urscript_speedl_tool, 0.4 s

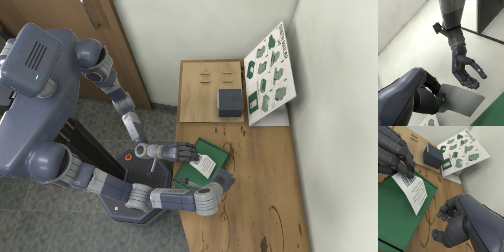R 35 1031 271, 1 100 2, 52 -2 86, 26, tips 15 26 125, 21 67 125, 4 67 125, -12 68 121, -28 70 109. L -52 1008 370, 96 26 -4, -24 92 30, 0, tips 15 -46 122, 19 -55 125, 5 -55 125, -12 -51 120, -28 -54 109. Base. Camera 2022, -7 89 46, 100 8 0

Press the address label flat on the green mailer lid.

speedl(in_tool([0.038, 0.085, 0.018, 0.00, 0.00, 0.00]), a=5) # right
rq_move(184) # right
set_thumb([0.000, 0.000, 0.000]) # right
set_index([0.000, 0.000, 0.000]) # right
set_middle([0.000, 0.000, 0.000]) # right
set_ring([0.000, 0.000, 0.000]) # right
set_little([0.000, 0.000, 0.000]) # right
speedl(in_tool([0.003, 0.018, 0.008, 0.13, 0.03, 0.05]), a=5) # left
rq_move(255) # left
set_thumb([0.000, 0.000, 0.000]) # left
set_index([0.000, 0.000, 0.000]) # left
set_middle([0.000, 0.000, 0.000]) # left
set_ring([0.000, 0.000, 0.000]) # left
set_little([0.000, 0.000, 0.000]) # left
set_base([0.000, 0.000, 0.000])
